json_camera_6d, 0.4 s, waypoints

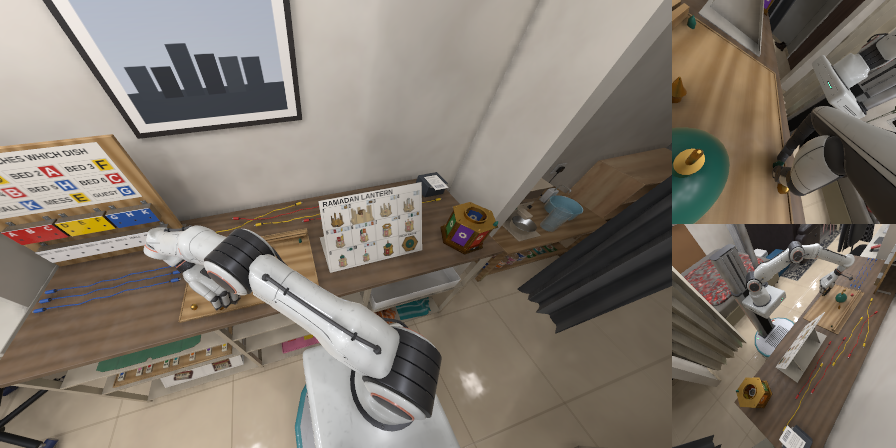R -380 273 810, -1 80 60, 96 17 -21, 0, tips 21 51 176, 23 80 178, 9 62 98, -14 57 87, -30 57 78. Base. Head -15 48. Camera 1596, 0 -67 -74
{"arm": {"position": [-0.380, 0.273, 0.810], "rotation": [0.274, -0.575, 0.771, 0.962, 0.172, -0.213], "gripper": 0.000, "thumb": [0.021, 0.051, 0.176], "index": [0.023, 0.080, 0.178], "middle": [0.009, 0.062, 0.098], "ring": [-0.014, 0.057, 0.087], "little": [-0.030, 0.057, 0.078]}, "base": [0.000, 0.000, 0.000], "head": [-0.260, 0.837]}

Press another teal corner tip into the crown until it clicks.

{"arm": {"position": [-0.361, 0.249, 0.794], "rotation": [0.265, -0.577, 0.772, 0.964, 0.166, -0.207], "gripper": 0.000, "thumb": [0.022, 0.065, 0.172], "index": [0.025, 0.067, 0.173], "middle": [0.009, 0.063, 0.091], "ring": [-0.014, 0.059, 0.081], "little": [-0.030, 0.059, 0.073]}, "base": [0.000, 0.000, 0.000], "head": [-0.261, 0.837]}
